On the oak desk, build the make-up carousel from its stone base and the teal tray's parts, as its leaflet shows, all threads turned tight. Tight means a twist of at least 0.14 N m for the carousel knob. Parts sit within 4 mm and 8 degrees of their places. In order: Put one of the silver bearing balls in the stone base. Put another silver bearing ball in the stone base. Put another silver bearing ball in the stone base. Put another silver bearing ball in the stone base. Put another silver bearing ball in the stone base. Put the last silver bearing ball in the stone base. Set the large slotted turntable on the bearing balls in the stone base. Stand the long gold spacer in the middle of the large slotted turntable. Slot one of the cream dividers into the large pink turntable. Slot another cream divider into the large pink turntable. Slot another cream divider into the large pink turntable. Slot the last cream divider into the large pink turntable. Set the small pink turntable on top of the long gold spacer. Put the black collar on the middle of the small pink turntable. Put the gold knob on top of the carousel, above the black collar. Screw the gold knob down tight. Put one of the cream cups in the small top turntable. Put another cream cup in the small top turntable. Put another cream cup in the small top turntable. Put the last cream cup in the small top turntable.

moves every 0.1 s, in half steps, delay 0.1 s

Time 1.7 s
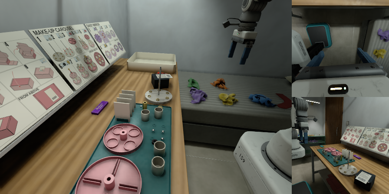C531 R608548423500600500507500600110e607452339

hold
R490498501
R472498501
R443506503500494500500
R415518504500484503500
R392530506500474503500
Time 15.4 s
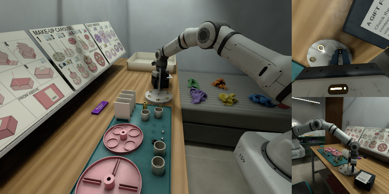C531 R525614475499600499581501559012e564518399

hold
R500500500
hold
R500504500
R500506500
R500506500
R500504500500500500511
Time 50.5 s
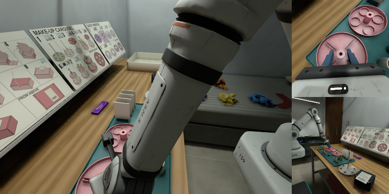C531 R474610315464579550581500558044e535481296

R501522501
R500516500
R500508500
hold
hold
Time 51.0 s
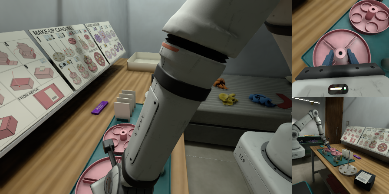C531 R474615316464579550581500558044e532485295

R500500500500500500460
R500500500500500500460
R500500500500500500460
R501500499500500500466
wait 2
R501496501
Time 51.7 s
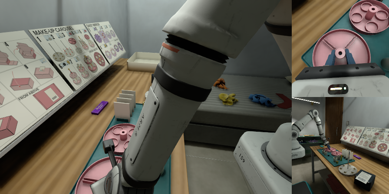C531 R474615315464579550581500558031e532485295

R501476501
R501452504
R508428520500504500500
R515414540500512500500
R521414562500518500500
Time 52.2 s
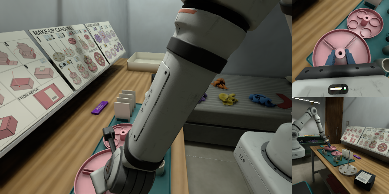C531 R475604318465579551583500557031e537478298

R528424575500520500500
R530434584500522500500
R531440591503522500500
R534446594503522500500
R535452595500522500500
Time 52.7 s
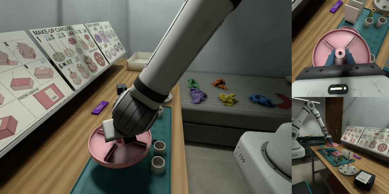C531 R483586340476579556592500540031e551466309

R534456596500522500500
R534458596501522499500
R535462598501522499500
R535464598501522501500
R536466599501522501500
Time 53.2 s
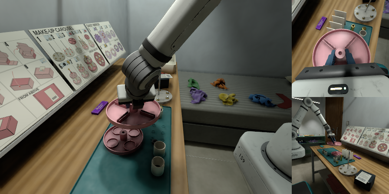C531 R492575365488579560598500521031e560461320

R536466599500522500500
R536468599500522500500
R535470601501522499500
R536472599501522499500
R536474599503522500500
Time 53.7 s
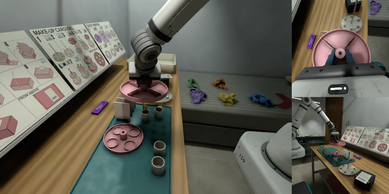C531 R501567392500579561600500500031e565459330

R538474601503522500500
R535474601500522500500
R535476601500520500500
R538478601501520499500
R538482601503522500500
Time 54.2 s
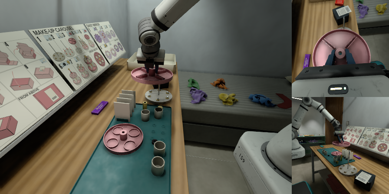C531 R510561419512580559598500481031e566461340

R535482601501522501500
R535486601500522500500
R536488599501520499500
R532494592503514500500
R527500581501508501500
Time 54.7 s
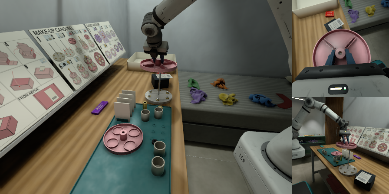C531 R520558446524579556592500462031e565467354

R522506563
R516512550
R508518530501500499500
R504518513
hold
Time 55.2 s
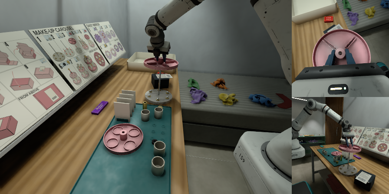C531 R524561460525579556591500460031e564473364

R501502499
hold
R500498500
R500498500
R500502500
R500508500
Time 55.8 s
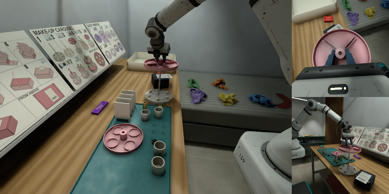C531 R524562460525579556592500460031e563474364

R500510500
R500510500
R501508499
R501508499
R500510500
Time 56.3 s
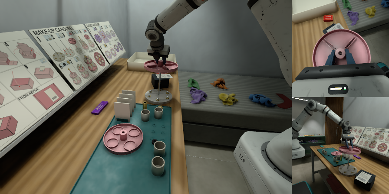C531 R524565460525579556592500460031e563475365

R500510500
R500508500
R500506500
R500504500
hold
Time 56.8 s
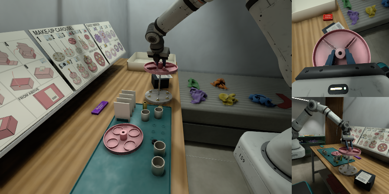C531 R524567460525579556592500460031e562476366

hold
hold
R499518499
R500540497
R500560500
R500568500
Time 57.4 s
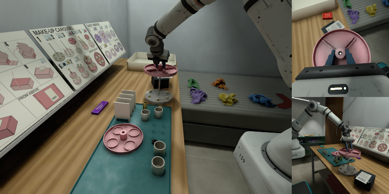C531 R524572460525579556591500460031e561477367

R501570499
R501570499
R500570500
R500570500
R500564497
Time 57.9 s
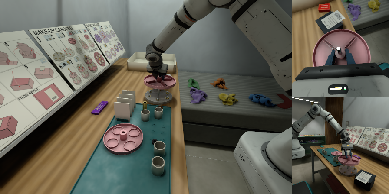C531 R524590460525579556591500460031e556486373

R501558499
R500548500
R500536500
R500524497
R500516500
